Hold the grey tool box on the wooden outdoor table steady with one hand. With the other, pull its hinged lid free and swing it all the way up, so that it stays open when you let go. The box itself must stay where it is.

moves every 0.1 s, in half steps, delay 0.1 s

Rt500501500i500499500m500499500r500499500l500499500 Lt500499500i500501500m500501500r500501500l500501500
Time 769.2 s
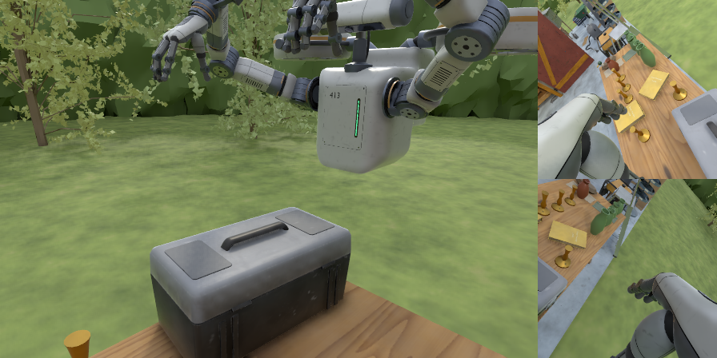C516 R449501455500600500429500430096t515488623i521606624m504606625r487607622l472604602e463489529 L517488390499600501571500570096t515512623i521394624m504394625r487393622l472396602e589480409

R504508496501492499500t500512501i500488501m500488500r500488500l500491505 L491512492502500504500t500495501i500502501r500504500l500503501
R510520490506480494500t500509501i500490501l500492504 L477534481506498511500t500479504i500512503m500509500l500502501
R515532484508468491500t500507500m500490500r500491500 L464558466510494518500t500499501i500502501m500503500
R521544478508456488500t500502500m500501500l501497501 L455580454512492525500
R525550477507450487500t500512501i500494501m500498500r500498500 L456592453515492528500
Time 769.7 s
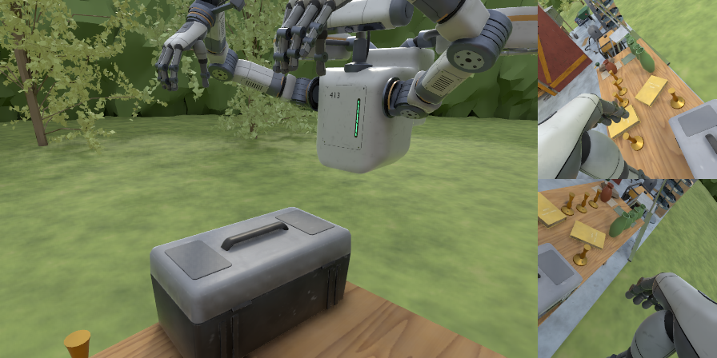C516 R452507452504600505443506418081t515498624i521595625m504594625r488594622l473593608e462491528 L510497385489599506569504573089t515503625i521400626m504399625r488397622l472398603e589485407

R526550478504448487500t500503500i500499500m500499500 L462600453515492531500l500501501
R526550481500448486500t500511501i500495501m500496500l499503499 L471606455515490531500e534562485
R525550482497450483500t500496500i500501500m500499500 L479608458515490531500l500500501
R522550485493450485500 L491612463515490531500
R521552487488450483500i500502499 L503618467515488531500
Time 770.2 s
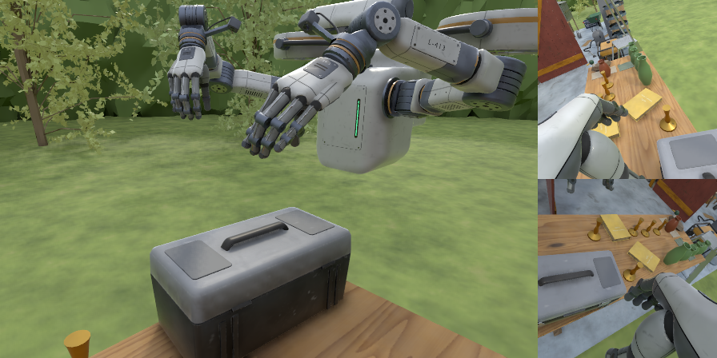C516 R459521447514598510490511401072t515505625i521591626m504592625r488593622l472594607e460501524 L501526373461591517560511579096t515509624i521398625m504398625r488397622l472399604e596503402

R521552490484452482500e496544502 L515618476515488531500
R521554490478454482500 L528616485515488528500
R515556493474456481500 L541614495515490528500
R514556494471458481500 L551610504515492528500e554532518
R513558498467462480500 L561604514513492527500
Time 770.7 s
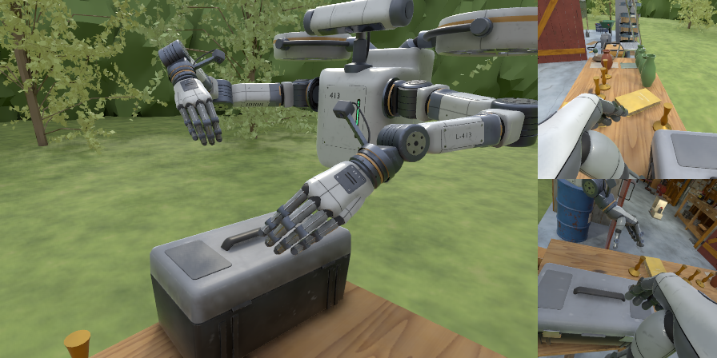C516 R465536444528596500534490406076t515501625i521593625m504592625r488593622l472594607e460515523 L507557368436574523548514587096t515509624i521398625m504398625r487397622l472400605e610519404

R510562501461468480500 L568596524513492527500
R506566503458472480500 L576590534515494525500
R503568506456478480500 L577580541513496524500
R502574510451486479500 L582574550513498524500
R498576514450492480500 L585568556513498524500
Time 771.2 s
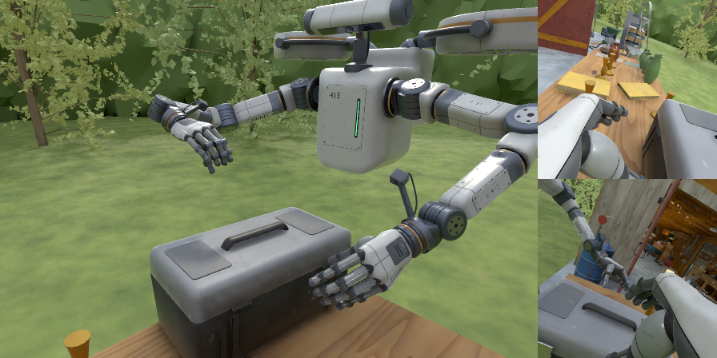C516 R468553444549584474550449430076t515501625i521593625m504592625r488593622l472594607e462533525 L526582376420553527539513591096t515509624i521398625m504398625r487397622l472400605e623524410

R496578516450500483500e530566515 L584558560513500524500
R496580516450510483500e534564516 L584554566515500522500
R499580513452518484500 L580550573518502525500
R502580510454526487500 L574548579519504526500
R507570504460532490500e562572507 L559544581520506528500e482548505
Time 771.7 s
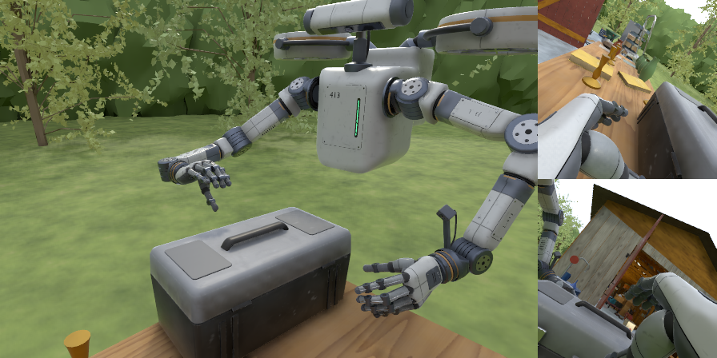C516 R468574447556554437535416459076t515501625i521593625m504592625r488593622l472594607e472553530 L549597395410530533537509593096t515509624i521398625m504398625r487397622l472400605e628528414

R511556497469534492500e567568505 L539540581523508531500
R514542491477530495500e558552506 L510532568523508528500
R512526487484524499500e548538502 L488526547520506522500
R510514490492516500500 L482514524512504514500
L490506510
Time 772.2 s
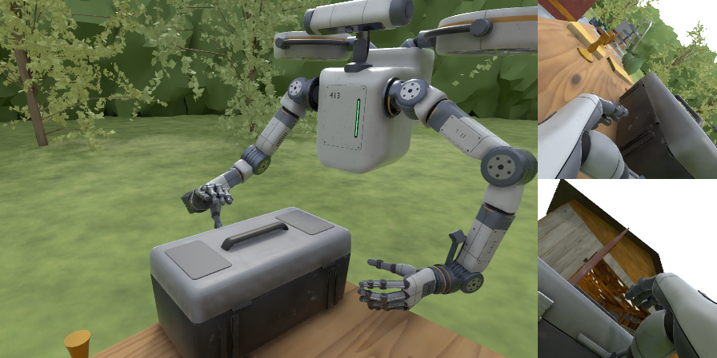C516 R470585444537534413522406473076t515501625i521593625m504592625r488593622l472594607e488568531 L554605413409501541541501591096t515509624i521398625m504398625r487397622l472400605e621544416

hold
hold
hold
hold
R508512486 L473508508t500494500i500503500m500505500r500505500l500504502
R516524468 L449514515500502500500
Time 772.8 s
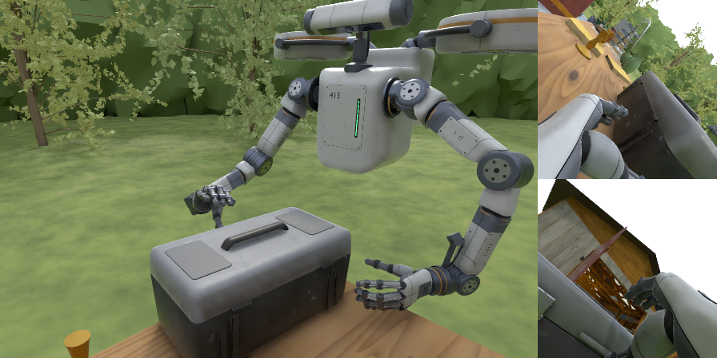C516 R471586444536533413522406473076t515501625i521593625m504592625r488593622l472594607e489570531 L553606414409500541541500591096t515508624i521398625m504398625r487397622l472400605e620546417

R523526458 L445512520t500495500i500504500m500505500r500505500l500504502
R526522458 L455506518t500495500i500504500m500505500r500505500l500504502
R522512466 L466500515t500494500i500504500m500505500r500505500l500504502
R515504476 L478500509i500504500m500505500r500505500l500504502
R509500481 L489500506t500495500i500503500m500505500r500505500l500505501
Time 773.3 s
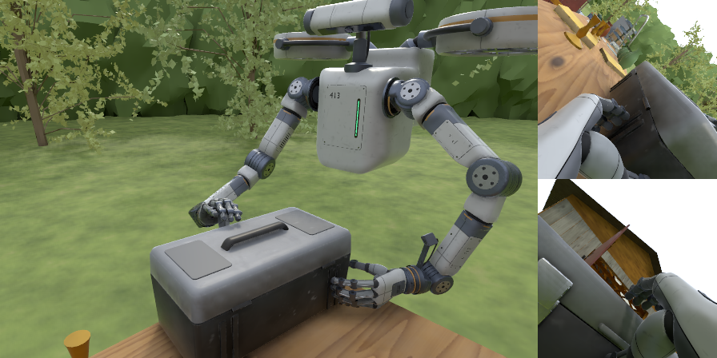C516 R476591434536533413522406473076t515501625i521593625m504592625r488593622l472594607e491570522 L541608418409500542542500591077t515498624i521406626m504407625r488406622l472408608e615550417

R508498486 Lt500495500i500504500m500505500r500505500l500505501
R508500488t500501500 Lt500499500m500505500r500505500l500506500
R507502493499500499500t500502500 Li500504500r500505500l500506500
Rt501503500 Li500504500r500505500l500505500
Li500504500m500505500r500505500l500505500
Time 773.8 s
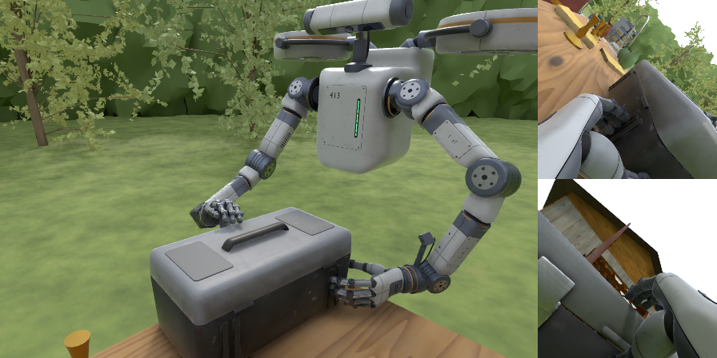C516 R477591432535534413522406473078t514499624i521593625m504592625r488593622l472594607e492570520 L540608418409500542542501591073t515497624i521410626m504409625r488415621l472417609e615550417

R504498496t502503500 Li500504500r500505500l500505500
R504494498t502504501 Lt500499500i500505500m500501500r500505500l500505500
R504486498500500500500 Li500505500r500505500l500505500
R506468494507500504500t503505501 Li500505500r500505500l500505500
R510450490516498512500t503507501 Li500505500l500505500
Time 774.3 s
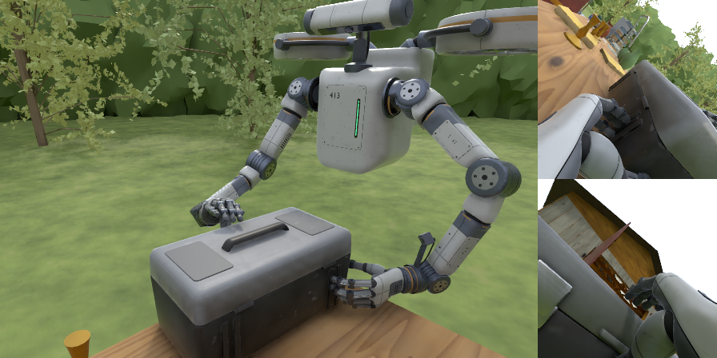C516 R478589431535535413522407471081t514497624i521593625m504592625r488593622l472594607e492570522 L540608418409500542542501591072t515497624i521412625m504410625r488420622l472425609e615550417

R518440481522498518500t503509501e478492543 Li500506500r500505500l500505500
R526432472525500521500t503511501e467480535 Lr500505500l500505500
R532436467527500521500t502511501e459472519 Lt500494500i500502500m500501500r500496500l500486500
R534438461526500519500e452464501
R541442454522500518500t501507501e450456483 Lt500494500i500503500m500502500r500497500
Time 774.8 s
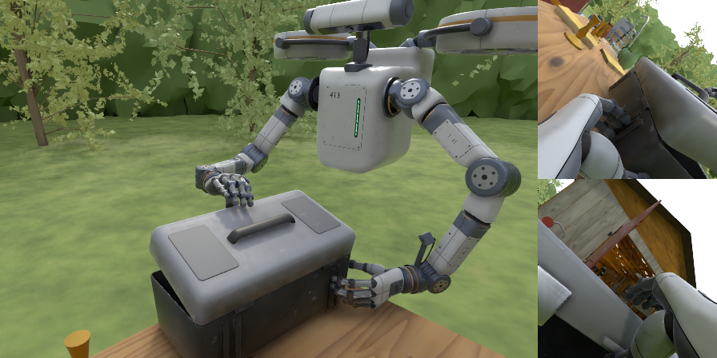C516 R483574425527560425538422451075t516502624i521593625m504592625r488593622l472594607e485567531 L540608418409500542542501591070t515496624i521413625m504410625r488420622l472422610e615550417

R547440445520500516500e452448463 Ll501498500
R548440441520500516500t500504501
R551442438523502516500t500502500
R554450435523502516500t499500500
R554456432522500518500t499499500
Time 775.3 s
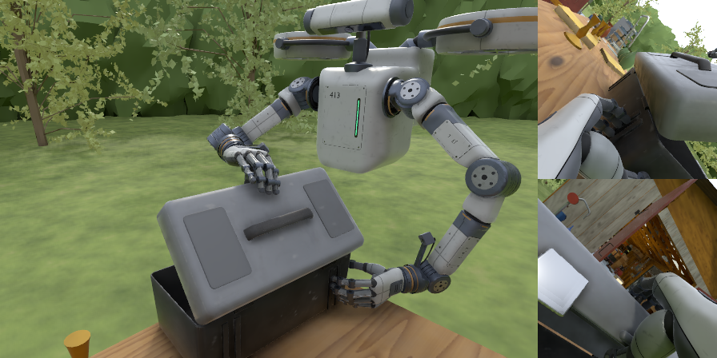C516 R495559409515578439550441437072t516506625i521593625m504592625r488593622l472594607e473551519 L540608418409500542542500591069t515496624i521413625m504410625r488418622l473417610e615550417

R556468429522500518500t499498500
R559478426523502516500t499498500
R559488426522502518500t499498500
R559498426522502518500t500497500
R558512428514500511500e565446421
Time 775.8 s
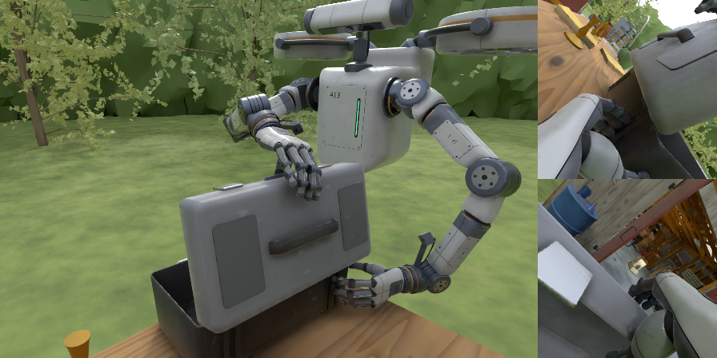C516 R511552390501590457558464427074t515503625i521593625m504592625r488593622l472594607e478534492 L540608418409500542542500591069t515496624i521413625m504410625r488418622l473417610e615550417

R555520431506500506500e564450436
R540522447i500499500e554466455
R527518463e544482468
R512512478
hold
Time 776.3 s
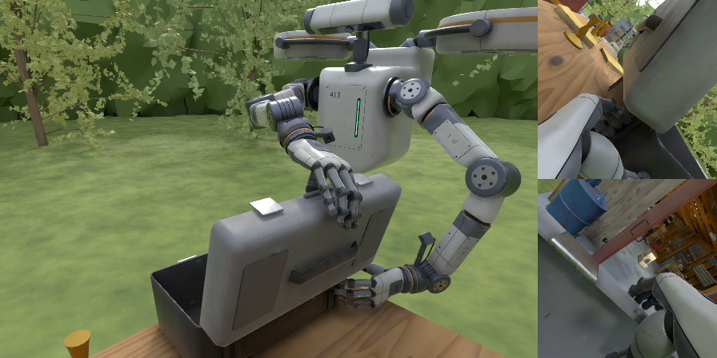C516 R522557375497592462559471425076t515501625i521593625m504592625r488593622l472594607e494522476 L540608418409500542542500591069t515495624i521413625m504410625r488418622l473417610e615550417

hold
R500500500
hold
R500496500 Ll500499500
R499480504 Lt500501501i500498501m500497500r500494501l499494499
R500458508e483464503 L501500501t500510501i500491502m500489501r500487500l500488497
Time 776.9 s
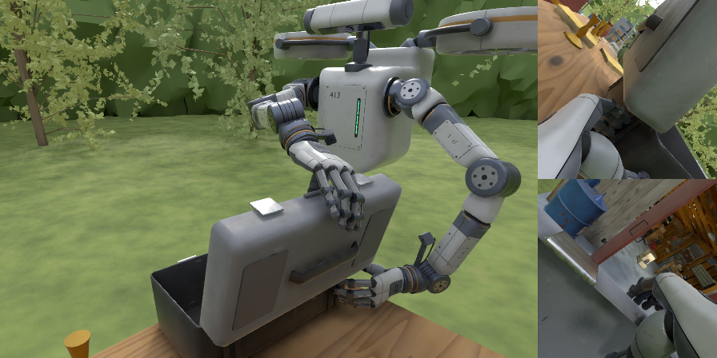C516 R523557374497592461559470425076t515501625i521592625m504592625r488593622l472594607e496522475 L540608418409500542542500591069t515495624i521413625m504410625r488418622l473416610e615550417

R500438511e479442505 L522500491t500516499i500483499m500484500r500477500l500482493
R500426511e486434503 L548500482r500482499l500486494
R502424510e492438506 L576498484i500492497m500494499
R502434510 L592494494i500497499m500498500r500497499
R502448510 L595490505
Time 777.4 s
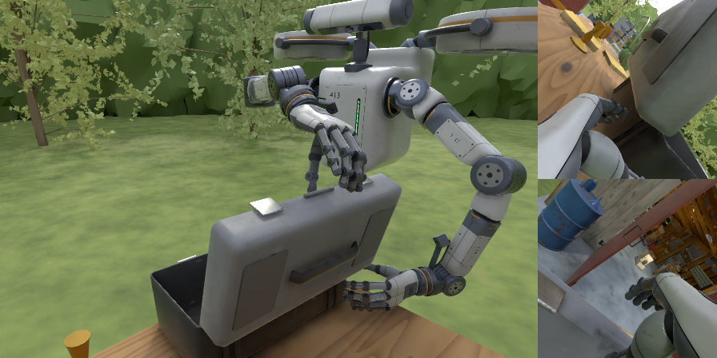C516 R523540377497592461559470425076t515501625i521592625m504592625r488593622l472594607e492508476 L550608416409500542542500591096t515511623i521396624m504395625r487394622l472396602e618548418

R502460507 L588490512t500501500
R500478503e503478500 L570492511
Re501488501 L550494509
L526496505
L507500501
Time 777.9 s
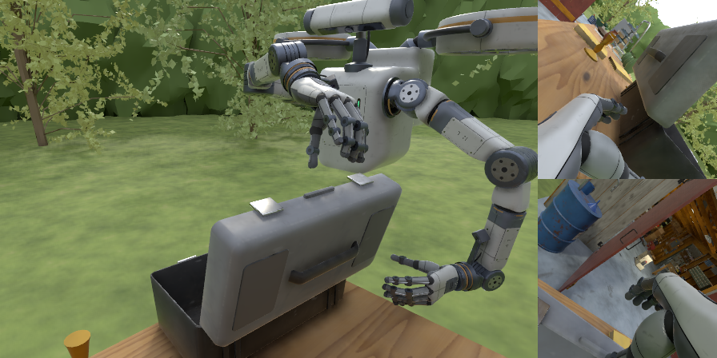C516 R523531378497592461559470425076t515501625i521592625m504592625r488593622l472594607e492502477 L571605418409500542542501591096t515512623i521394624m504394625r487393621l472396602e626544420

R500500500501500501500
hold
R500500500500500500500
hold
hold
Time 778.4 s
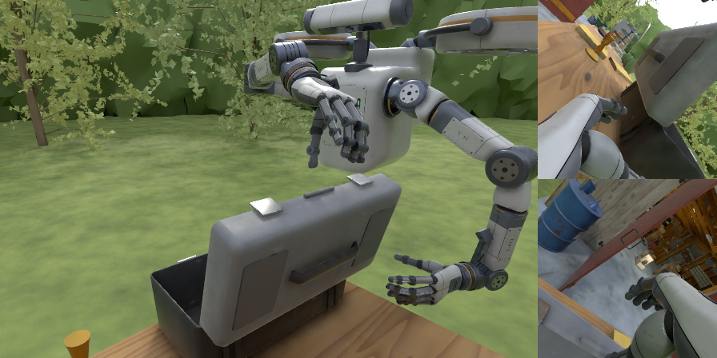C516 R523531378497592462559471425076t515501625i521592625m504592625r488593622l472594607e492502477 L572605418409500542542500591096t515512623i521394624m504394625r487393621l472396602e626544420

hold
hold
hold
hold
hold
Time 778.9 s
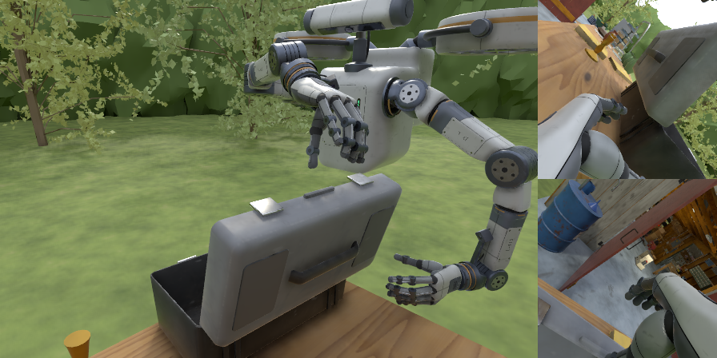C516 R523531378497592462559471425076t515501625i521592625m504592625r488593622l472594607e492502477 L572605418409500542542500591096t515512623i521394624m504394625r487393621l472396602e626544420

done
